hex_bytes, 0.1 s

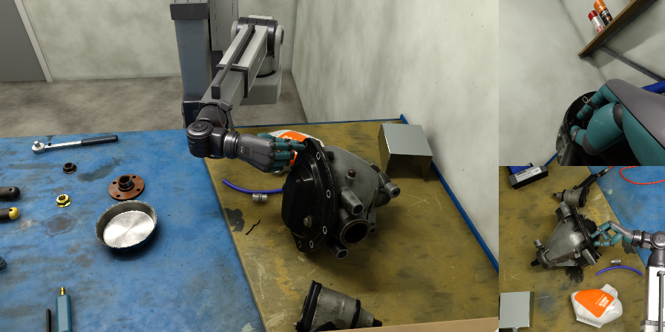R 113 571 675, 95 18 27, 32 -34 -89, 1, tips 15 33 121, 16 63 122, 6 35 81, -9 31 74, -18 31 64. Camera 1703, 0 69 73, 100 0 0

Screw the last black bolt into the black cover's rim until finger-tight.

8008027F67FF800800FB67C381D7FF8377E3800800800800800800800800800800
